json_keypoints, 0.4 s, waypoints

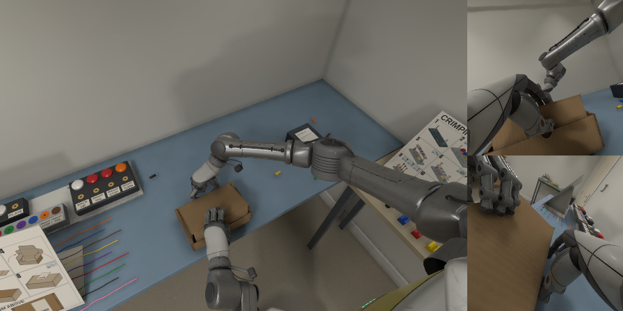R 659 10 40, -17 8 -98, 7 100 7, 27, tips 15 21 122, 17 81 123, 7 47 80, -11 43 71. L 516 11 107, 59 -51 -62, -72 2 -70, 34, tips 15 -28 134, 24 -77 135, 7 -80 135, -11 -84 131. Base. Camera 194 191 927, 52 -33 -79, -53 -85 2
{"right": {"points": [679.0, 0.8, 158.4, 657.3, -13.4, 38.9, 660.4, 33.3, 42.0], "thumb": [14.8, 20.6, 121.5], "index": [16.7, 80.6, 123.4], "middle": [6.8, 46.8, 80.2], "ring": [-10.9, 43.3, 71.3]}, "left": {"points": [445.2, 72.6, 181.3, 496.9, 11.3, 88.0, 535.6, 10.4, 125.8], "thumb": [14.9, -28.2, 133.6], "index": [24.5, -76.8, 134.9], "middle": [6.9, -80.1, 134.9], "ring": [-11.1, -83.7, 131.3]}, "base": [0.0, 0.0, 0.000]}

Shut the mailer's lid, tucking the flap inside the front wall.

{"right": {"points": [678.3, 0.5, 159.2, 656.8, -13.5, 39.7, 660.0, 32.7, 42.7], "thumb": [14.8, 20.7, 122.5], "index": [16.4, 81.0, 123.3], "middle": [6.8, 46.8, 80.3], "ring": [-10.9, 43.2, 70.9]}, "left": {"points": [445.1, 71.6, 185.3, 471.9, 10.8, 80.6, 524.7, 9.7, 113.2], "thumb": [14.0, -22.5, 133.5], "index": [24.5, -83.0, 135.0], "middle": [7.1, -85.0, 134.4], "ring": [-11.1, -90.6, 131.4]}, "base": [0.0, 0.3, 0.000]}
